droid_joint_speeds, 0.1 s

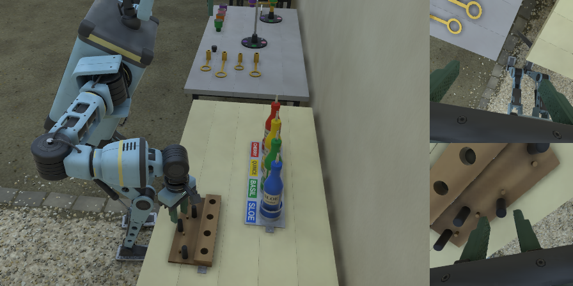R joints 123 111 -99 115 -94 86 -136, 287 -580 81, -1 0 -100, -64 -77 1, 34. L joints 15 134 35 103 135 -92 34, 422 327 379, 0 0 -100, 0 -100 0, 110. Torso joints 374. Base. Camera 347 -1322 945, 5 78 -63, 100 -6 1

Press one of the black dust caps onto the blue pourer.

[0.00, 0.01, 0.00, -0.03, 0.05, -0.01, -0.05, 0.69, 0.00, 0.00, 0.00, 0.00, 0.00, 0.00, 0.00, 0.00, 0.000, 0.000, 0.000, 0.00]
